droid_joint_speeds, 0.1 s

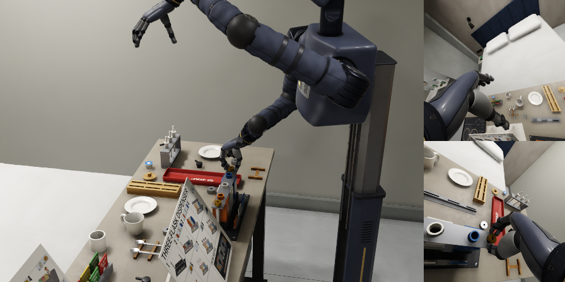R joints -6 32 -46 124 -19 -97 89, 335 -196 141, -1 0 -100, 77 -64 -1, 25, tips 14 27 124, 24 66 126, 6 66 125, -10 40 65, -21 39 59. L joints 119 -6 -84 55 -101 91 -119, 592 -108 676, 0 0 -100, -100 0 0, 96, tips 15 12 123, 21 -106 124, 4 -106 125, -13 -107 122, -28 -104 102. Torso joints 891. Base. Camera 625 1643 1183, -11 -89 -45, -99 13 -2

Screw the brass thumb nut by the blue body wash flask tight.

[0.02, -0.02, -0.01, -0.02, 0.00, -0.01, -0.01, 0.69, 0.000, 0.000, 0.000, 0.000, 0.000, 0.000, 0.000, 0.000, 0.000, 0.000, 0.000, 0.000, 0.000, 0.000, 0.000, -0.01, 0.02, 0.00, 0.00, 0.00, -0.01, -0.01, 0.00, 0.000, 0.000, 0.000, 0.000, 0.000, 0.000, 0.000, 0.000, 0.000, 0.000, 0.000, 0.000, 0.000, 0.000, 0.000, 0.000, 0.000, 0.000, 0.00]
